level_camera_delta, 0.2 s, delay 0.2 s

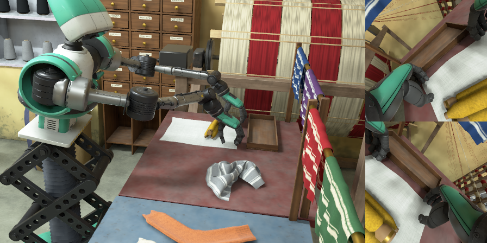R 215 690 1463, 3 100 0, 100 -3 -5, 36, tips 15 22 125, 21 72 125, 4 72 125, -12 73 121, -27 74 110. L 256 691 1665, 1 100 0, -96 1 28, 36, tips 15 -21 124, 21 -72 125, 4 -72 125, -13 -73 122, -28 -75 110. Base. Camera 1513, 1 39 92, 100 -3 0

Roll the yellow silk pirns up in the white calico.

R499508501500500500499t500500500i500500500m500500500r500500500l500500500 L499507501500500500501t499500500i500501500l500500500 B500500500
